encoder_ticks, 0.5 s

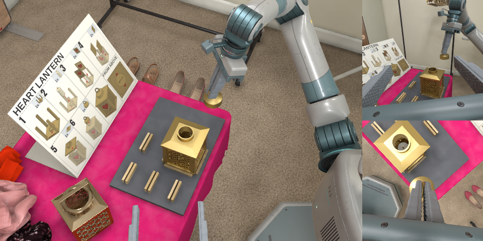R joints 149 55 -103 109 -56 102 40, 456 -311 218, 24 7 -97, 28 -96 0, 5. L joints 78 31 -22 96 -60 72 -12, 576 83 315, 1 -100 -7, -99 -2 10, 128. Torso joints 316. Base. Camera 556 413 1150, -1 -56 -83, -100 1 1
3743,2679,880,3287,1415,3208,2499,5,2936,2405,1793,3138,1361,2862,1907,128,316,0,0,2048

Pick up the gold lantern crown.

3661,2607,918,3209,1435,3182,2245,0,2936,2405,1793,3139,1361,2862,1907,128,316,0,0,2048
